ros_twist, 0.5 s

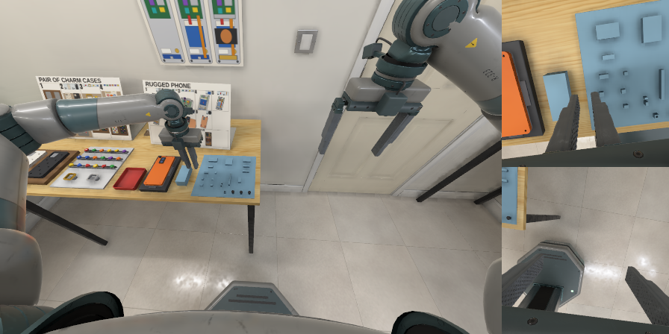R 467 -235 1088, 0 0 -100, 0 -100 0, 128. L 576 263 880, 0 1 -100, 1 -100 -1, 19. Base. Camera 134 4 1381, 66 3 -75, 5 -100 0

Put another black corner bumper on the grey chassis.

right_twist: {linear: {x: 0.000, y: -0.001, z: 0.000}, angular: {x: 0.00, y: 0.00, z: 0.00}}
right_gripper: {position: 0.128}
left_twist: {linear: {x: -0.093, y: -0.206, z: -0.029}, angular: {x: 0.00, y: -0.01, z: -0.02}}
left_gripper: {position: 0.019}
cmd_vel: {linear: {x: 0.000, y: 0.000}, angular: {z: 0.000}}
